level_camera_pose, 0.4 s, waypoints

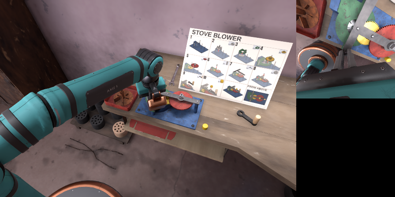R -32 683 534, 0 100 0, 96 0 26, 12. Camera 1583, -6 77 63, 100 7 0
R492671384500600500596500526012

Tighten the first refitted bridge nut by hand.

R492671384500600500597500526024
